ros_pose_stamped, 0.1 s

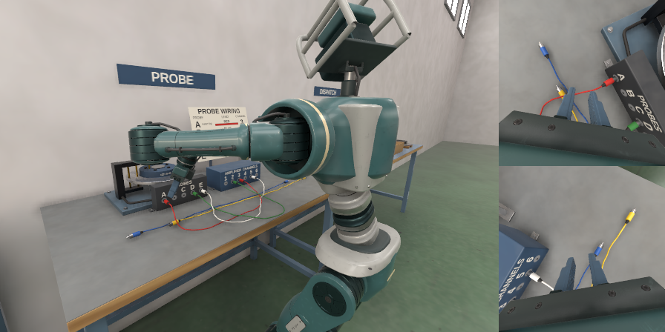R 526 -343 118, 28 -30 -91, -72 -69 1, 26. L 526 287 111, 29 32 -90, 76 -65 2, 26. Base. Camera -268 647 436, 70 -67 -26, -69 -73 1
right_pose: {position: {x: 0.5263, y: -0.3433, z: 0.1176}, orientation: {x: 0.899, y: -0.384, z: 0.193, w: 0.087}}
right_gripper: {position: 0.0257}
left_pose: {position: {x: 0.5258, y: 0.2874, z: 0.1108}, orientation: {x: -0.884, y: -0.412, z: -0.203, w: 0.085}}
left_gripper: {position: 0.0258}
base: {forward: 0.0000, left: 0.0000, turn_left: 0.000}

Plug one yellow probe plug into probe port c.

right_pose: {position: {x: 0.5161, y: -0.3815, z: 0.1185}, orientation: {x: 0.865, y: -0.453, z: 0.188, w: 0.105}}
left_pose: {position: {x: 0.5098, y: 0.2908, z: 0.1109}, orientation: {x: -0.852, y: -0.477, z: -0.191, w: 0.097}}
base: {forward: 0.0001, left: 0.0000, turn_left: 0.000}
